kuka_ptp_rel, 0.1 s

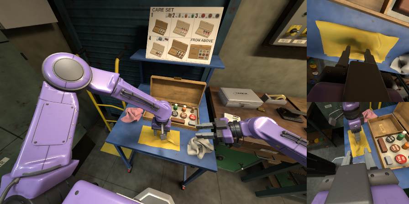R joints 105 73 70 121 -23 -54 -52, 432 -116 977, 2 85 -53, 100 -2 1, 38. L joints 131 14 42 110 -40 -58 87, 432 65 863, 0 0 -100, 10 -99 0, 46. Torso joints 691. Base. Camera 129 22 1411, 69 20 -69, 27 -96 0

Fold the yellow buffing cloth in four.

L: PTP_REL {A1 -0.28, A2 -0.15, A3 -0.13, A4 -0.16, A5 -0.22, A6 0.25, A7 -0.05}
